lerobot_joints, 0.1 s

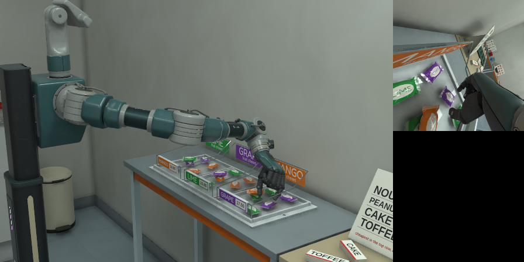R joints 78 48 -91 65 49 -98 82, 574 -458 48, -39 -13 -91, 32 -95 0, 27, tips 15 18 125, 15 77 125, 6 43 74, -10 40 66, -21 39 60. Torso joints 662. Base. Camera -481 -1747 713, 50 82 -26, 85 -52 -1
{"j1.pos": 78.1, "j2.pos": 48.4, "j3.pos": -91.1, "j4.pos": 64.7, "j5.pos": 48.9, "j6.pos": -98.1, "j7.pos": 81.8, "grip.pos": 28, "thumb_x.pos": 15.3, "thumb_y.pos": 17.7, "thumb_z.pos": 124.6, "index_x.pos": 14.8, "index_y.pos": 76.5, "index_z.pos": 125.2, "middle_x.pos": 6.1, "middle_y.pos": 43.4, "middle_z.pos": 74.4, "ring_x.pos": -9.7, "ring_y.pos": 40.2, "ring_z.pos": 66.0, "little_x.pos": -20.8, "little_y.pos": 39.2, "little_z.pos": 59.5, "t1.pos": 662.2, "forward.pos": 0.0, "left.pos": 0.0, "turn_left.pos": 0.0}

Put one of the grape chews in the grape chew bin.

{"j1.pos": 77.7, "j2.pos": 48.0, "j3.pos": -91.1, "j4.pos": 63.9, "j5.pos": 48.8, "j6.pos": -97.5, "j7.pos": 81.6, "grip.pos": 28, "thumb_x.pos": 15.4, "thumb_y.pos": 17.4, "thumb_z.pos": 124.6, "index_x.pos": 15.0, "index_y.pos": 76.0, "index_z.pos": 126.0, "middle_x.pos": 6.0, "middle_y.pos": 43.7, "middle_z.pos": 74.0, "ring_x.pos": -9.7, "ring_y.pos": 40.2, "ring_z.pos": 66.0, "little_x.pos": -20.5, "little_y.pos": 39.3, "little_z.pos": 59.6, "t1.pos": 662.2, "forward.pos": 0.0, "left.pos": -0.1, "turn_left.pos": 0.0}
